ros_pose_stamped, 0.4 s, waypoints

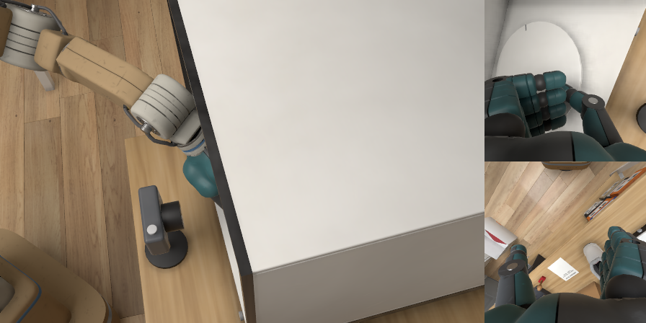R 647 1 967, 0 0 -100, 0 100 0, 156, tips 0 -96 181, 43 93 184, 14 93 184, -14 93 184, -43 93 184. L 590 486 840, 56 13 -82, -34 -86 -37, 0, tips 0 -3 179, 43 -9 145, 14 -9 145, -14 -9 145, -43 -9 145. Camera 808 150 1687, -30 40 -87, 84 55 -4
right_pose: {position: {x: 0.6469, y: 0.0010, z: 0.9670}, orientation: {x: -0.001, y: -1.000, z: 0.001, w: 0.001}}
right_gripper: {position: 0.1564}
right_thumb: {thumb_x: 0.0000, thumb_y: -0.0958, thumb_z: 0.1806}
right_index: {index_x: 0.0427, index_y: 0.0928, index_z: 0.1837}
right_middle: {middle_x: 0.0142, middle_y: 0.0928, middle_z: 0.1837}
right_ring: {ring_x: -0.0142, ring_y: 0.0928, ring_z: 0.1837}
right_little: {little_x: -0.0427, little_y: 0.0928, little_z: 0.1837}
left_pose: {position: {x: 0.5897, y: 0.4863, z: 0.8398}, orientation: {x: -0.928, y: 0.224, z: -0.267, w: 0.133}}
left_gripper: {position: 0.0000}
left_thumb: {thumb_x: 0.0000, thumb_y: -0.0028, thumb_z: 0.1791}
left_index: {index_x: 0.0427, index_y: -0.0092, index_z: 0.1450}
left_middle: {middle_x: 0.0142, middle_y: -0.0092, middle_z: 0.1450}
left_ring: {ring_x: -0.0142, ring_y: -0.0092, ring_z: 0.1450}
left_little: {little_x: -0.0427, little_y: -0.0092, little_z: 0.1450}

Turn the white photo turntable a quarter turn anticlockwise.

right_pose: {position: {x: 0.6473, y: 0.0014, z: 0.9669}, orientation: {x: 0.000, y: -1.000, z: 0.001, w: 0.001}}
left_pose: {position: {x: 0.6559, y: 0.4580, z: 0.8398}, orientation: {x: -0.909, y: 0.294, z: -0.276, w: 0.109}}
left_thumb: {thumb_x: 0.0000, thumb_y: 0.0038, thumb_z: 0.1821}
left_index: {index_x: 0.0427, index_y: -0.0092, index_z: 0.1449}
left_middle: {middle_x: 0.0142, middle_y: -0.0091, middle_z: 0.1452}
left_ring: {ring_x: -0.0142, ring_y: -0.0091, ring_z: 0.1452}
left_little: {little_x: -0.0427, little_y: -0.0092, little_z: 0.1449}
